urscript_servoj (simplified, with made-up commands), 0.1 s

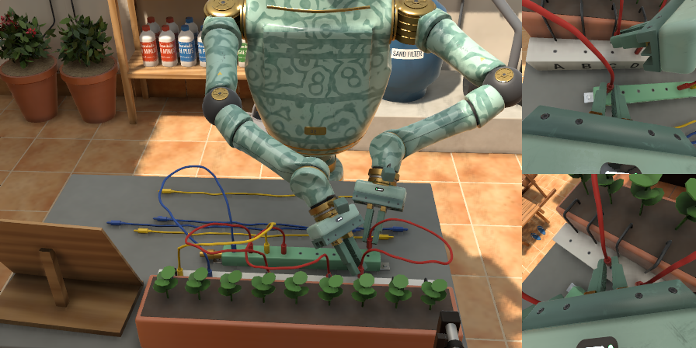R joints 77 0 -90 53 74 -40 26, 645 101 86, 50 50 -71, 70 -71 0, 11. L joints 84 41 -109 111 38 -64 103, 541 134 79, 69 -19 -69, -26 -97 0, 11. Torso joints 366. Base. Camera 1610 26 993, -81 -10 -57, -10 99 -3
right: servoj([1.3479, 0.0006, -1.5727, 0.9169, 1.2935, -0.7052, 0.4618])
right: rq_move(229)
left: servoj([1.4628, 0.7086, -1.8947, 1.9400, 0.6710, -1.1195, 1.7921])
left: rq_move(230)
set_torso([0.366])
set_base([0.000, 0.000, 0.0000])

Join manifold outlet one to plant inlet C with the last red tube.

right: servoj([1.3478, 0.0009, -1.5728, 0.9181, 1.2928, -0.7053, 0.4627])
right: rq_move(255)
left: servoj([1.4632, 0.7086, -1.8949, 1.9405, 0.6715, -1.1203, 1.7919])
left: rq_move(255)
set_base([0.000, 0.000, 0.0001])
